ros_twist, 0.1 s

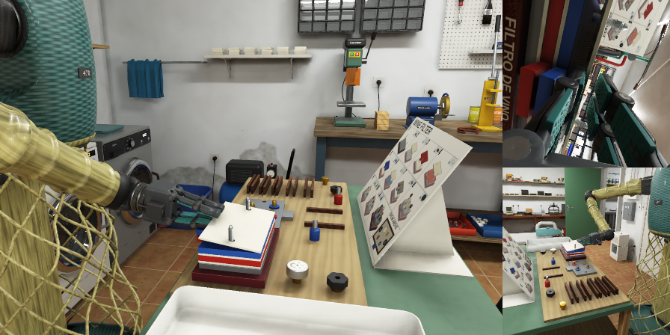R 612 -256 963, 98 -5 -18, 18 -2 98, 15. Base. Camera 793 -949 1266, -14 95 -27, 99 14 0

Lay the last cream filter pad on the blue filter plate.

twist: {linear: {x: 0.000, y: 0.000, z: 0.000}, angular: {x: 0.00, y: 0.00, z: 0.00}}
gripper: {position: 0.017}
cmd_vel: {linear: {x: 0.000, y: 0.000}, angular: {z: 0.00}}
